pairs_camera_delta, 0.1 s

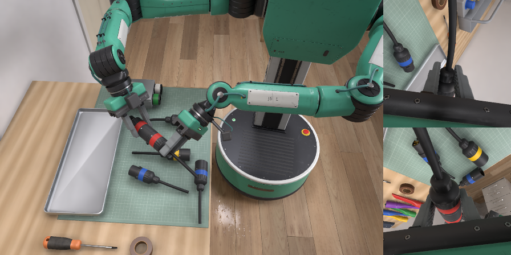R -144 2 882, 35 82 45, 69 -55 47, 40. L -66 66 837, -67 73 9, -35 -21 -91, 22. Camera 891, 0 -61 -79

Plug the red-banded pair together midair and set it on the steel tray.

R: position x=+11 y=+6 z=-5 rotation rx=-1.2 ry=+0.7 rz=-1.1 grip=-10 | L: position x=-8 y=-11 z=+8 rotation rx=+0.6 ry=+0.5 rz=+1.8 grip=-22
